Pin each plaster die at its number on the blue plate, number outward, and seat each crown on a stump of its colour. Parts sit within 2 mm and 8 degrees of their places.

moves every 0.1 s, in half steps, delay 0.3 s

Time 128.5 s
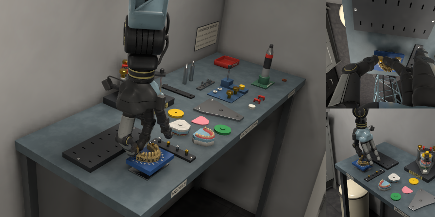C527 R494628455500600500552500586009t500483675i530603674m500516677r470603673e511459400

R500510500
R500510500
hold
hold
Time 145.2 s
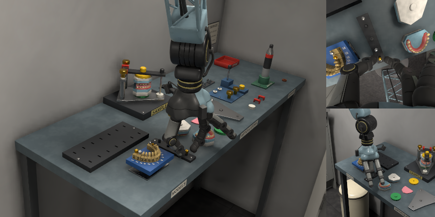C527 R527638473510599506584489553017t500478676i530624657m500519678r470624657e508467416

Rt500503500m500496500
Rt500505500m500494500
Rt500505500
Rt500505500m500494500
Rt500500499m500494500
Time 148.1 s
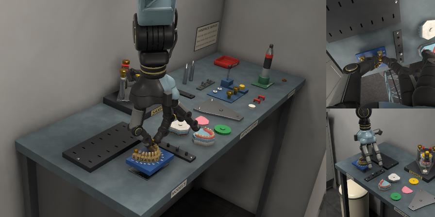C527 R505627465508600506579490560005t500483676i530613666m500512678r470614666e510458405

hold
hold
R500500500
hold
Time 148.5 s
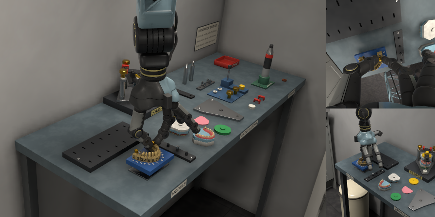C527 R505629465508600506579490560005t500483676i530613666m500512678r470614666e510459405

hold
Rt500502499m500498499
Rt500501500m500499500
Rt500499500m500501500
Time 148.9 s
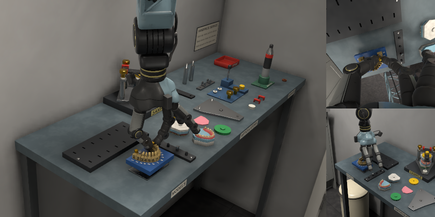C527 R505629464508600506579490560005t500483676i530613666m500512678r470614666e510459405

hold
Rt500498500m500501500
Rt500498500m500501500
Rt500495500m500504500
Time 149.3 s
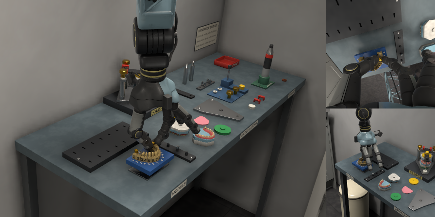C527 R505629464508600506579490560007t500483676i530613666m500513679r470614666e510459405

Ri500506496m500506500r500505496
Rt500498499i500509494m500505499r500508494
Ri500509493r500508493
Ri500506495r500506495
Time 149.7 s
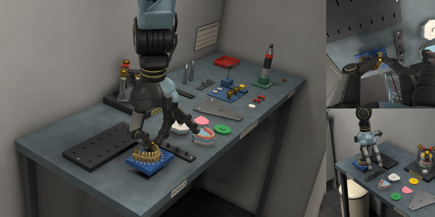C527 R505629464508600506579490560012t500480677i530613666m500515679r470614666e510459405

Rr500504497
R503488503i500505496
R509462505
R528454520500504500500r500501499e503458511
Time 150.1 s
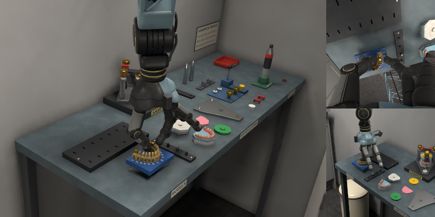C527 R505629465508600506579490560017t500479676i530620661m500519678r470623658e510459405

R564470546501508499500e498470540
R582504558501510499500e493498562
R571536553500510500500e491528563
R546554533499508499500e491554544
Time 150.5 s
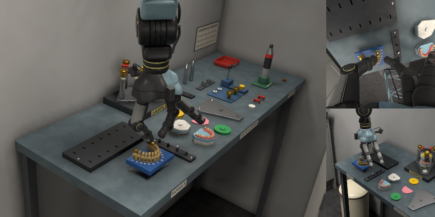C527 R508622467508600506580490559017t500479676i530624657m500519678r470623659e510452409

R520560514
R504554501501502499500
R500540500
R500524500
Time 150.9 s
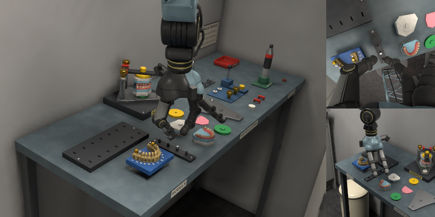C527 R521630477509599505584490554017t500479676i530625657m500519678r470623659e509461419

hold
hold
hold
R503500500
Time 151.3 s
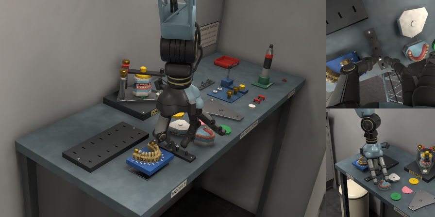C527 R521638477510599506584489553017t500479676i530625657m500519678r470623659e508466420

Rt500501500m500499500
Rt500504500m500496500
hold
Rt500504500m500495500
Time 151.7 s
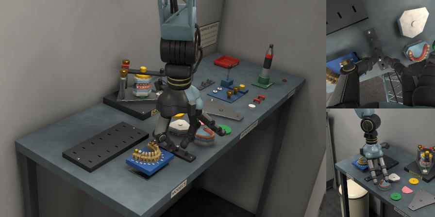C527 R522638477510599506584489553017t500479676i530625657m500519678r470623659e508466420

Rt500499500m500495500
Rt500499500m500495500
Rm500495500
Rm500495500
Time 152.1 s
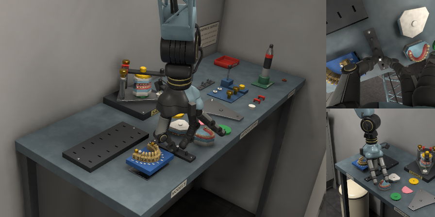C527 R521638477509599506584489553009t500481676i530625657m500514678r470623659e508466420

Rt500501500m500499500
Rt500503499i500497502m500497498r500499500
R500498500i500495504r500498502
R500488500t500504499i500494505m500496498r500497502
